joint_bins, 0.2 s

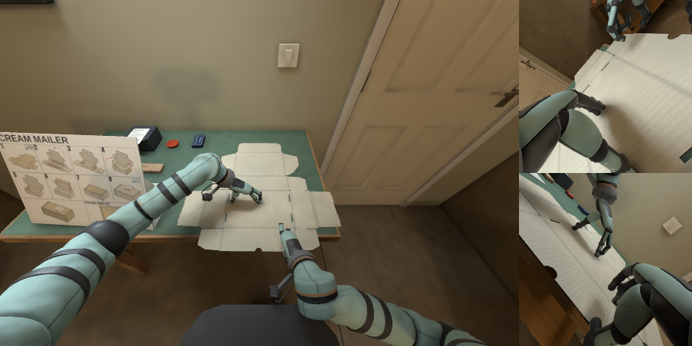R joints 15 31 -58 137 6 -100 89, 340 -72 19, 31 5 -95, 94 16 31, 30, tips 13 10 91, 13 69 92, 5 37 62. L joints 51 32 -42 84 102 -82 -25, 493 51 12, 1 -3 -100, 1 100 -3, 81, tips 13 12 103, 18 -89 104, 4 -89 104. Torso joints 230. Base. Head 0 40. Camera 147 0 553, 67 0 -74, 0 -100 0

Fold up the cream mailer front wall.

128 129 126 124 125 132 129 95 128 128 128 128 128 128 128 128 128 127 127 128 127 127 129 126 255 128 128 128 128 128 128 128 127 129 128 128 128 128 128 128
